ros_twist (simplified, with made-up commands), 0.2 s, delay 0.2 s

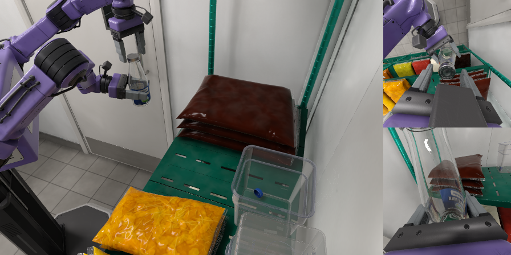R 523 -42 1120, 91 -37 -21, -38 -93 0, 75. L 504 -32 1262, 0 0 -100, 91 41 0, 68. Camera 378 -842 1649, 28 68 -68, 92 -40 -2

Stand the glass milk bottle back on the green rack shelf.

right_twist: {linear: {x: -0.017, y: -0.085, z: -0.024}, angular: {x: 0.00, y: 0.00, z: -0.13}}
right_gripper: {position: 0.065}
left_twist: {linear: {x: -0.088, y: 0.059, z: 0.067}, angular: {x: 0.00, y: 0.00, z: 0.00}}
left_gripper: {position: 0.068}
